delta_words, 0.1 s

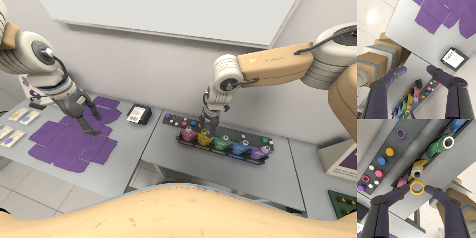R 126 494 278, 0 100 0, 40 0 -91, 28, tips 0 -21 146, 0 23 146. L -277 345 219, 0 100 0, -32 0 95, 40, tips 0 29 146, 0 -28 146. Base. Head 0 55. Camera 685, 0 82 57, 100 0 0

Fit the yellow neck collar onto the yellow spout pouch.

R right 11 down 5 away 5 tipaway 0 close 15t500503499i500496499 L right 0 open 1t500501500i500499500 B500500500 E500500
